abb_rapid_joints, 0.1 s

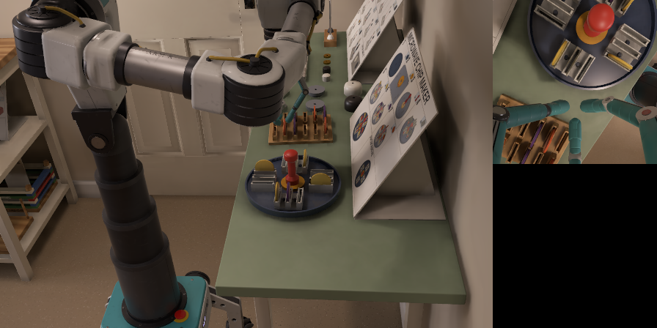R joints 80 18 -83 100 -99 95 83, 416 61 988, -1 0 -100, -100 5 1, 15, tips 0 -14 200, 12 7 200, -12 7 200. Torso joints 430. Base. Camera 498 -1119 1680, -13 81 -57, 99 9 -9
MoveAbsJ [79.9,18.2,-83.4,99.8,-98.8,95.1,83.4], vmax, fine, tool0;
g_MoveTo 15.5;
Set_thumb [0.0,-14.3,199.9];
Set_index [12.4,7.0,199.7];
Set_middle [-11.9,7.1,199.7];
Set_torso [429.9];
Set_base [0.0,0.0,0.0];

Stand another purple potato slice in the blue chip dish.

MoveAbsJ [78.9,8.2,-85.1,90.1,-101.6,93.3,82.2], vmax, fine, tool0;
g_MoveTo 15.2;
Set_thumb [0.0,-14.3,199.8];
Set_index [12.5,7.0,199.7];
Set_middle [-12.3,7.2,199.8];
Set_base [0.0,-0.1,0.0];
